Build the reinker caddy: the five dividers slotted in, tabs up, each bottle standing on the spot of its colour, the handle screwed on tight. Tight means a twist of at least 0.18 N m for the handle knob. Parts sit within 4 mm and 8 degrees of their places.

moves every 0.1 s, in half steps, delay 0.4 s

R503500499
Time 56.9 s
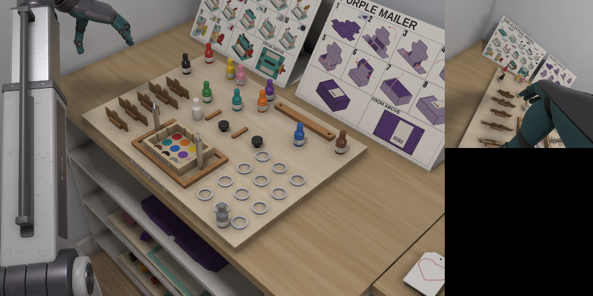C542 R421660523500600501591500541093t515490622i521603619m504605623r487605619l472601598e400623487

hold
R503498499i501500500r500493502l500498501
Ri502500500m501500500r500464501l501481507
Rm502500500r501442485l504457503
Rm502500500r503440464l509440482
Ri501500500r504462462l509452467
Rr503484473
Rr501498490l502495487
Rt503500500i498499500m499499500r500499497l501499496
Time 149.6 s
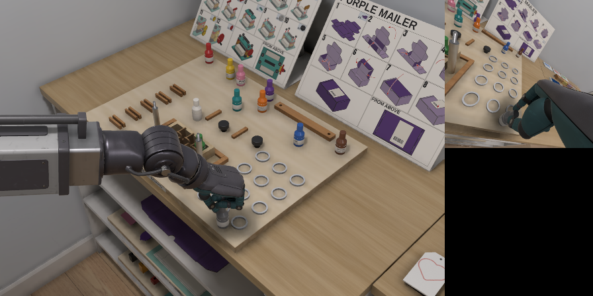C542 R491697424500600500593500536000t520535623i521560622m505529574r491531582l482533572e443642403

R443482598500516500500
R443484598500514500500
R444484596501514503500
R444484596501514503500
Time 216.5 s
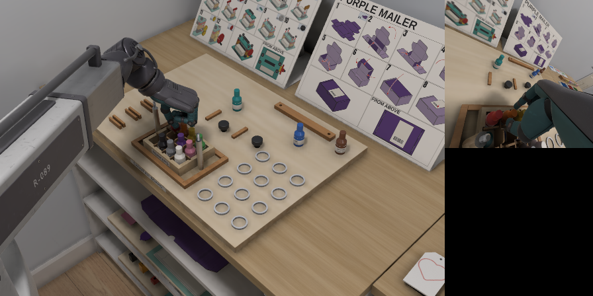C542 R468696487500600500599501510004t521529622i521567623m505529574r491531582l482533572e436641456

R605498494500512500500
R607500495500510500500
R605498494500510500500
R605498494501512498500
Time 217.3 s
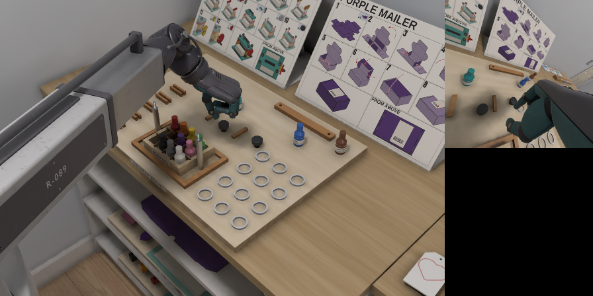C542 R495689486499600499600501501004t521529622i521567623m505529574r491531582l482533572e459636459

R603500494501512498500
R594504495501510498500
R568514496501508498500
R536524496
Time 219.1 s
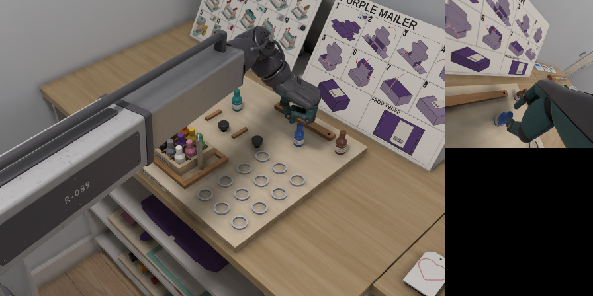C542 R536693485500600500599500484004t521529622i521567623m505529574r491531582l482533572e496640464

R501524503
hold
hold
hold
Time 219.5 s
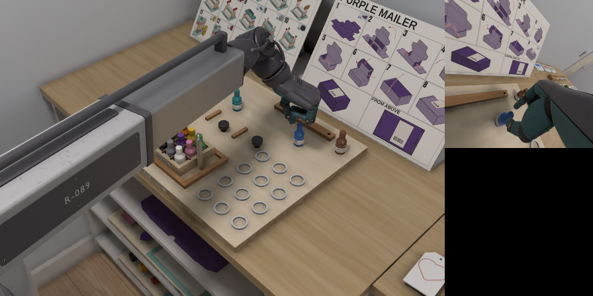C542 R536694485500600500599500484004t521529622i521567623m505529574r491531582l482533572e496641464

Rt500506500i500494499
hold
Rt500505500i500494499
hold
Rt500503500i500496499
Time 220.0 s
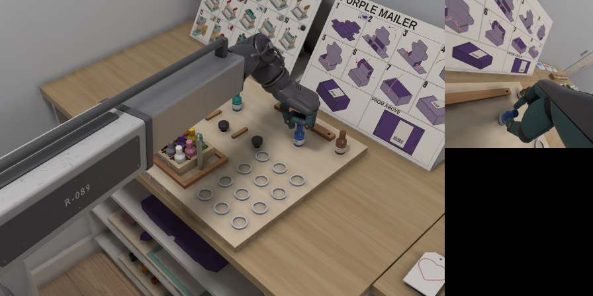C542 R536697485500600500599500484003t521529622i521566623m505529574r491531582l482533572e496644464

Rt499505499i501494499
Rt499507499
Rt499508498i501496499
Rt501508497i499494498
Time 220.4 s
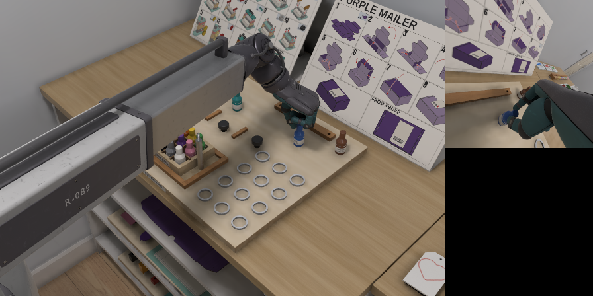C542 R536697485500600500599500484000t521534623i521561622m505529574r491531582l482533572e496644464

Rt502506498
hold
hold
R496472499
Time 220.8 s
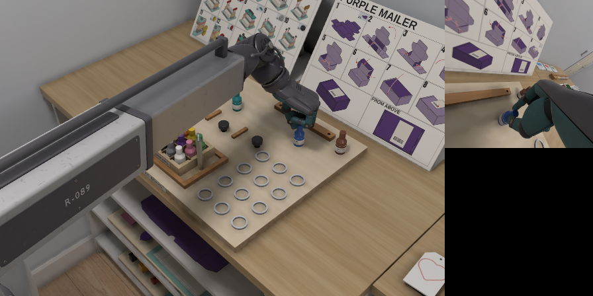C542 R536697485500600500599500484000t519535623i523561622m505529574r491531582l482533572e496644464

R488442498
R465424497
R439428496
R416446496
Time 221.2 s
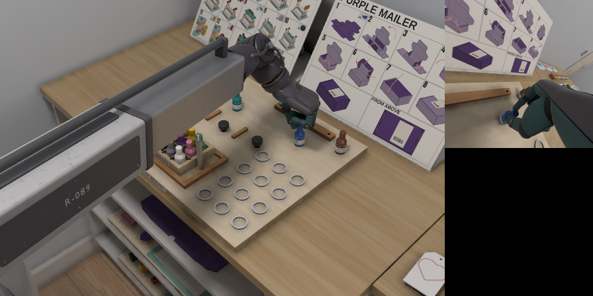C542 R536697485500600500599500484000t521535623i522561622m505529574r491531582l482533572e496644464

R401468497
R394480497
R394486497
R394488497
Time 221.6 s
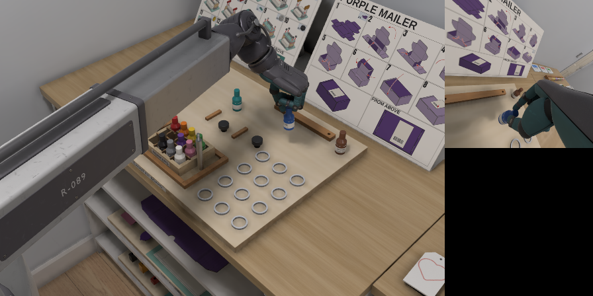C542 R527682485500600500599500485000t521535623i522561622m505529574r491531582l482533572e489632463

R393488496
R394488497
R396488497
R396488497499500504500
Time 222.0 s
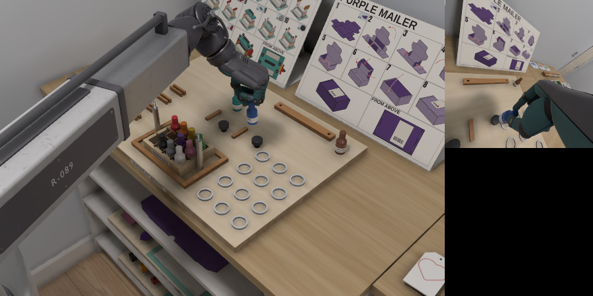C542 R504678484500600500599500485000t521535623i522561622m505529574r491531582l482533572e469627462

R394490497
R404512498
R417534499
R449546498
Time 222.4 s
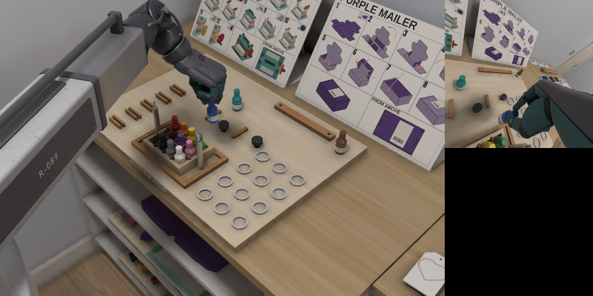C542 R481676484500600500599500485000t521535623i522561622m505529574r491531582l482533572e449625460

R479542499
R498526499
hold
hold
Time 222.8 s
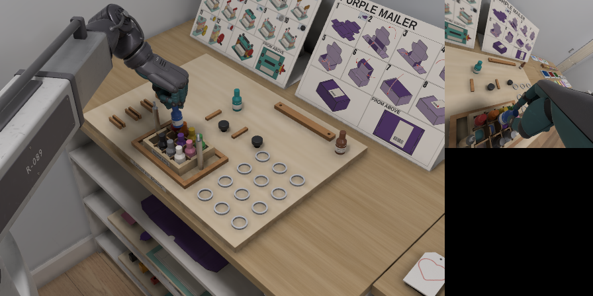C542 R462679483500600500599500485000t521535623i522561622m505529574r491531582l482533572e432627459

hold
R503500499
hold
R504500500
hold
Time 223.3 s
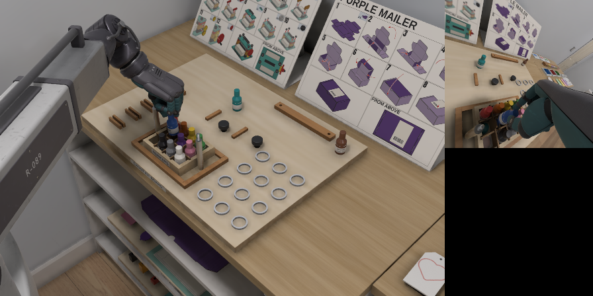C542 R461684483499600500599501485000t521535623i522561622m505529574r491531582l482533572e430632459

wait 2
R503502497500500504500
R505506498499500508500
R505516498
R505530498
R503538499
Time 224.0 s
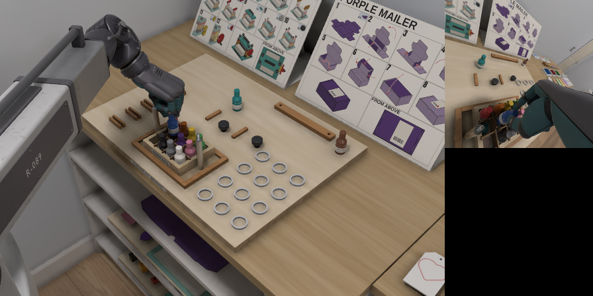C542 R461684483499600500599501485000t521535623i522561622m505529574r491531582l482533572e430632459

R503536499
R503534499
R503528499
R503516499
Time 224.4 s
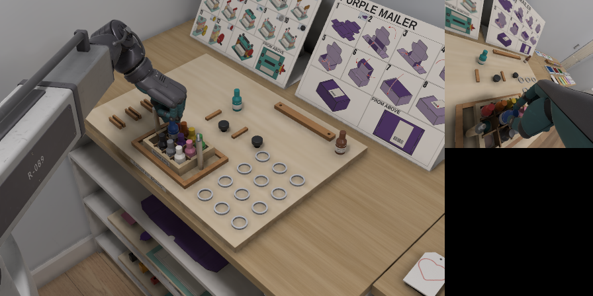C542 R461689483495600499599504485000t521535623i522561622m505529574r491531582l482533572e432634459

R503506499
hold
hold
Rt503490500i500504501
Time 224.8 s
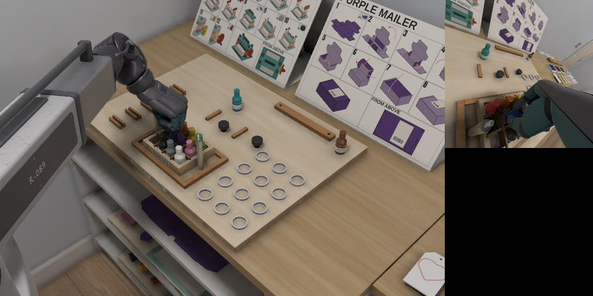C542 R461696483496600499599504485000t521535623i522561622m505529574r491531582l482533572e432640459

Rt505490499i499504500
Rt506490499
Rt500496500i500504501
Rt496501500i500502501
Rt495504500
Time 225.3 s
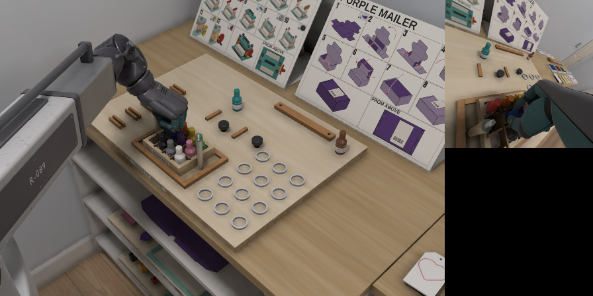C542 R461696483496600499599504485000t521533623i522561622m505529574r491531582l482533572e432641459

Ri500499500
Ri500501500
hold
Ri500501500
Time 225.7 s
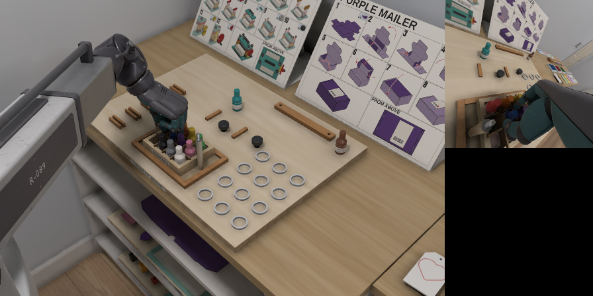C542 R461696483496600499599504485008t524525622i521566623m505529574r491531582l482533572e432641459

hold
Ri500499500
R504496500i500498500
R511474498
R527454497i500499500
R562462495500498500500i500501500
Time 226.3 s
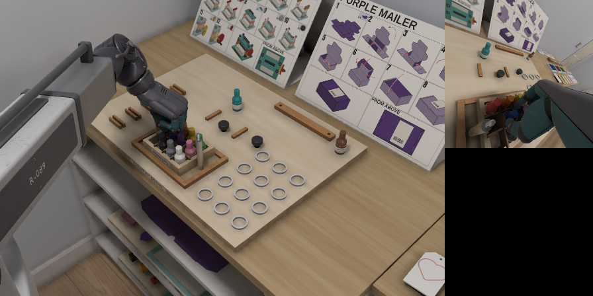C542 R461696483496600499599504485004t521528622i521567623m505529574r491531582l482533572e432641459

R595482493i500502500
R612496491501498498500
R616498492
R614500492501496496500
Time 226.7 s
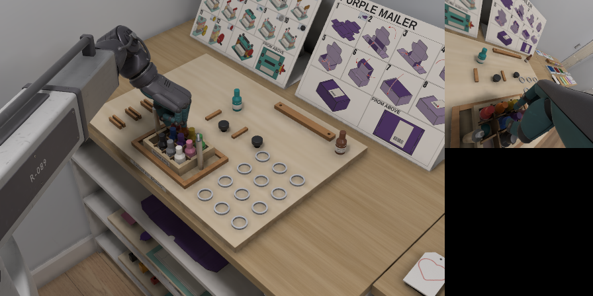C542 R465690483495600499599504485004t521528622i521565623m505529574r491531582l482533572e434637459

R614500492
R612500491
R614500492501498498500
R612500491501496496500
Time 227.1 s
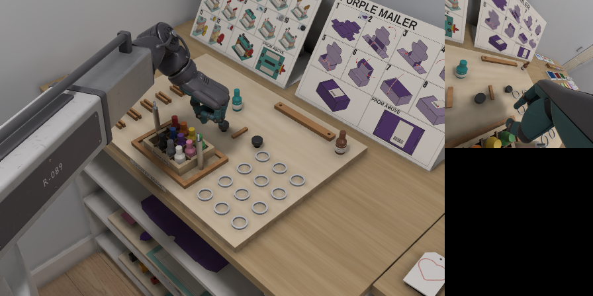C542 R488689481496600499599504486004t521528622i521567623m505529574r491531582l482533572e452635458

R612500491
R614500492501498498500
R614500492501498498500
R614500492501496496500
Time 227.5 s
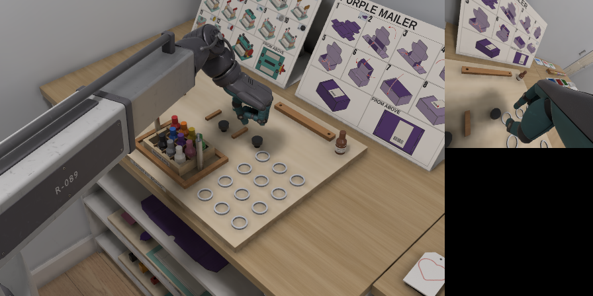C542 R512689480497600499599503488004t521529622i521567623m505529574r491531582l482533572e472635457

R612500491
R612500491501498496500
R606502491501498498500
R573514493501498498500
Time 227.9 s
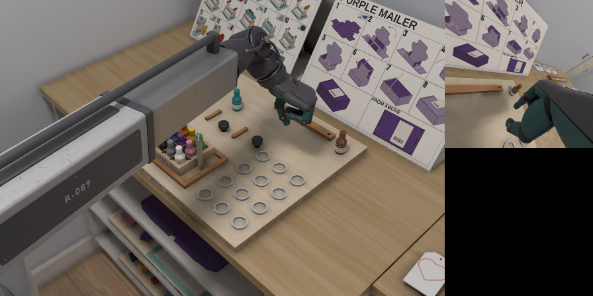C542 R535689478498600499600502490004t521529622i521567623m505529574r491531582l482533572e493636456

R540524496
R513520499
hold
R501500498
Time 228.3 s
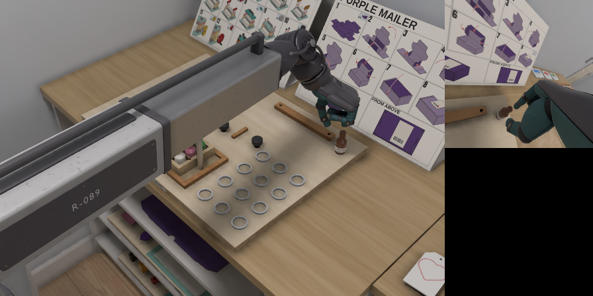C542 R558689476499600500600501492004t521529622i521567623m505529574r491531582l482533572e513637455

hold
hold
hold
hold
hold
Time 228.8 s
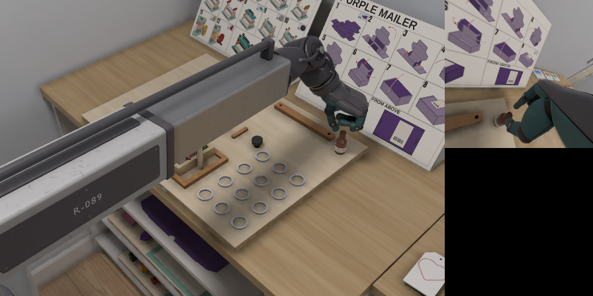C542 R561692476500600500600500493004t521529622i521567623m505529574r491531582l482533572e517640455

hold
R499508502
R498518506
R499522504
R502518501500498500500
R503510499
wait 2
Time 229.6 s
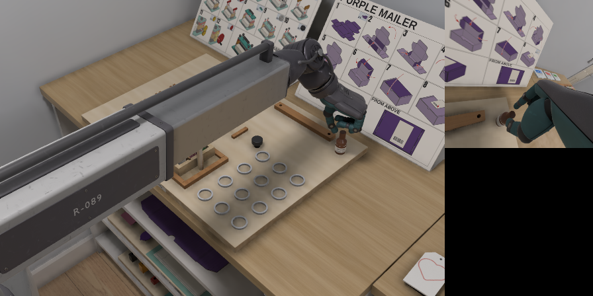C542 R560695477500600500600500492004t521529622i521567623m505529574r491531582l482533572e517641456

R501498498
Rt499507500i500496499
Ri500494499
hold
Rt500502500i500496500
Rt500502500i500496499
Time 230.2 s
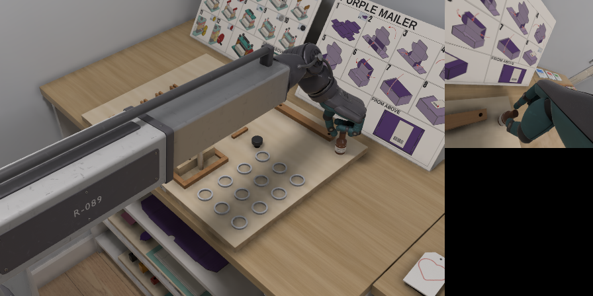C542 R560697477500600500600500493004t521529622i521567623m505529574r491531582l482533572e517644456

Rt501504500
Rt501506499i500496499
Rt501507498
Rt502506498
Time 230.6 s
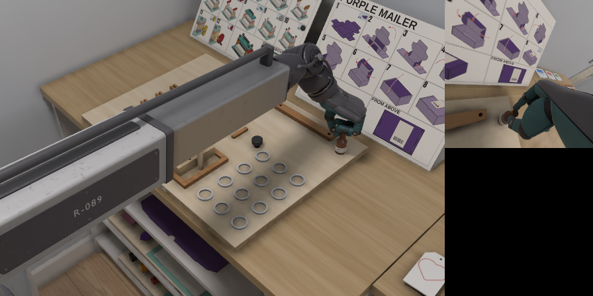C542 R560697477500600500600500493000t520534622i521562623m505529574r491531582l482533572e517644456

Rt502504498
hold
hold
R496472499
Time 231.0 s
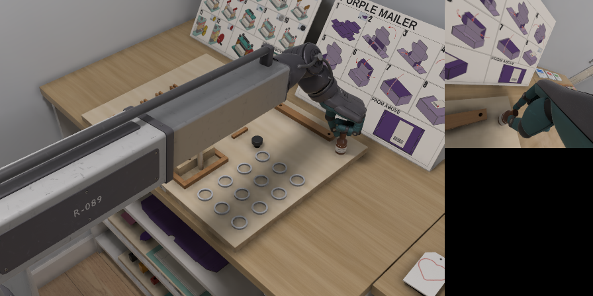C542 R560697477500600500600500493000t521536623i521562623m505529574r491531582l482533572e517644456

R487442500500498500500
R463426501
R437432504500496500500
R412450506500496500500
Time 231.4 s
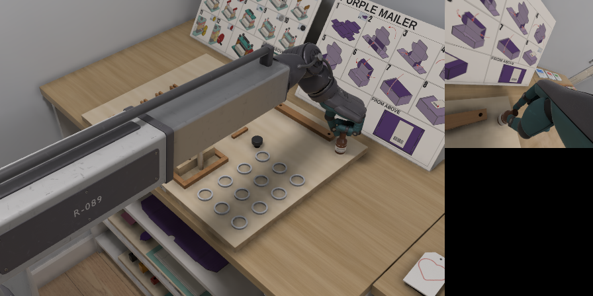C542 R560697477500600500600500493000t522535622i521562622m505529574r491531582l482533572e517644456

R401470503500496500500
R393484505499496502500
R391490506499494502500
R393492505
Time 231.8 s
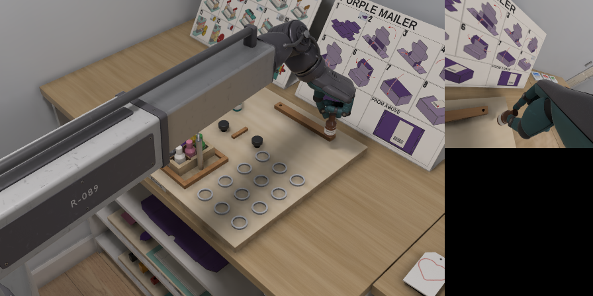C542 R551682478501600500600499496000t522535622i521562622m505529574r491531582l482533572e510632455

R393492505499496502500
R395492506499496502500
R395492506501496503500
R395490506501496503500
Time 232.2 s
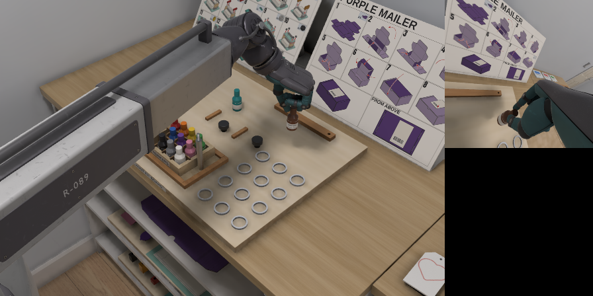C542 R528679479501600500600499499000t522535622i521562622m505529574r491531582l482533572e490628454

R393490507499494502500
R393490507
R395490506499496502500
R395490506499496502500
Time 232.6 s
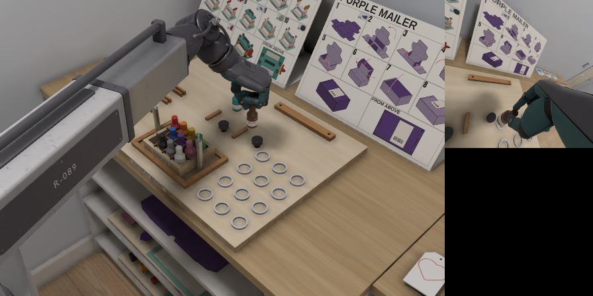C542 R505677480500600500600500502000t522535622i521562622m505529574r491531582l482533572e469627453

R395492506499496502500
R393492507501496503500
R395496506501496503500
R406516505499494502500
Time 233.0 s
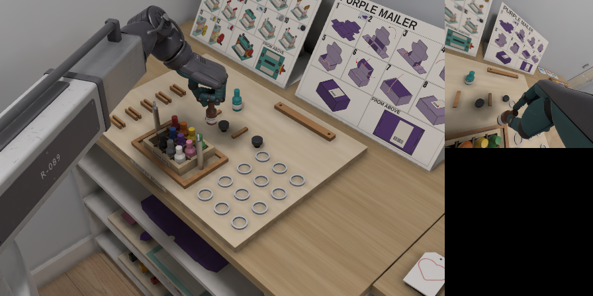C542 R482675482500600500600500505000t522535622i521562622m505529574r491531582l482533572e450625452

R423540505
R454548504499496502500
R482540502
R498522499
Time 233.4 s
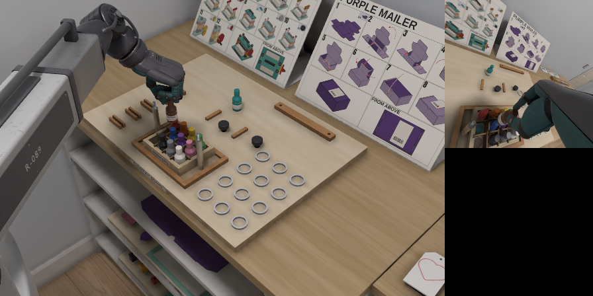C542 R459674483500600500600500508000t522535622i521562622m505529574r491531582l482533572e431624452

R503508499
hold
hold
hold
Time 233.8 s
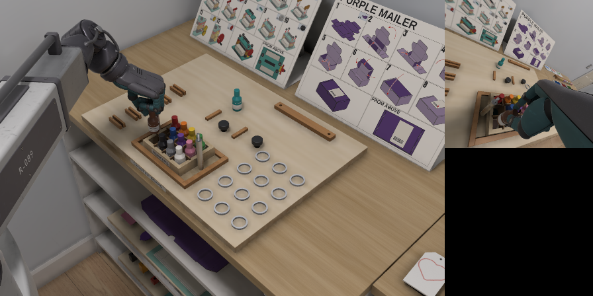C542 R450683484500600500599500510000t522535622i521562622m505529574r491531582l482533572e421631452

hold
R504500500
hold
hold
R503498499
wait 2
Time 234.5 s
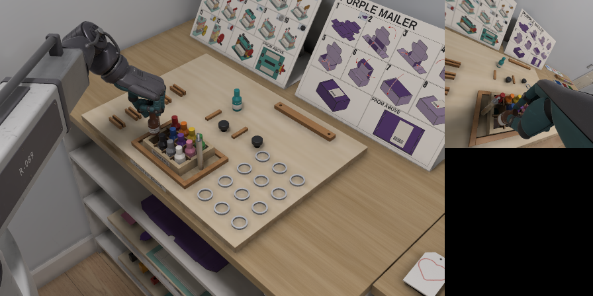C542 R450684484499600500599501510000t522535622i521562622m505529574r491531582l482533572e422631452

R503502499499500497500
R501506496497500497500
R501518496
R503530499
R502536501
R503538499
R503534499
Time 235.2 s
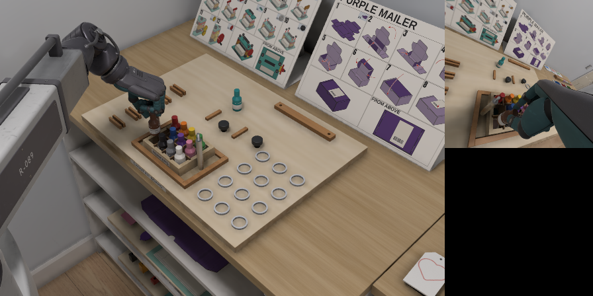C542 R450684483501600499599499510000t522535622i521562622m505529574r491531582l482533572e421632452

R503528499
R503518499
hold
hold
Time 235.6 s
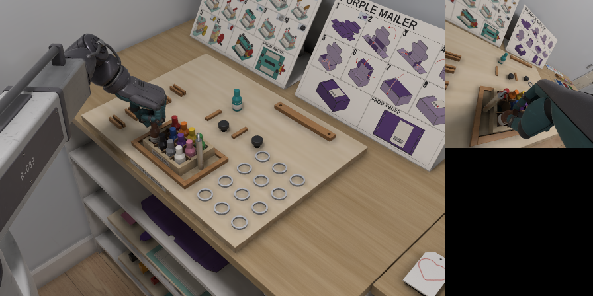C542 R450692483501600498599499510000t522535622i521562622m505529574r491531582l482533572e421638452

hold
Rt501490500i500504501
Rt502490500
Rt503490500
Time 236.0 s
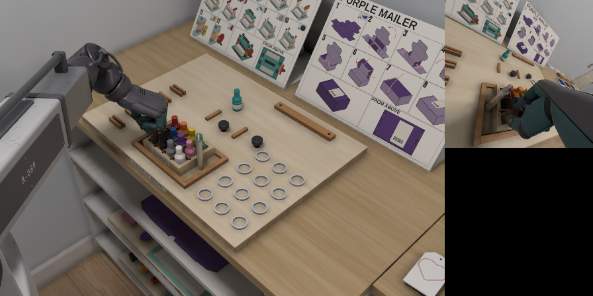C542 R450696483501600498599499510000t522535622i521562622m505529574r491531582l482533572e421642453

Rt499497500i500504501
Rt497502500
Rt497504500i500502500
hold
Rt499502500i500498500
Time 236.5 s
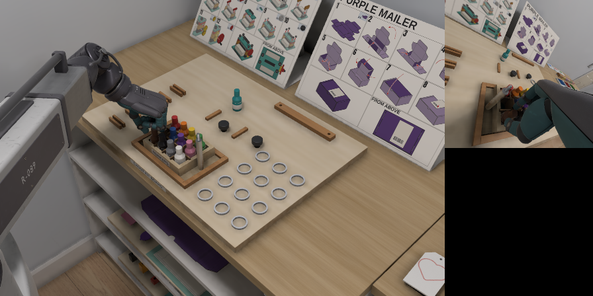C542 R450696483501600498599499510006t524526622i521565623m505529574r491531582l482533572e421642452

Ri500497500
hold
Ri500499500
Ri500501500
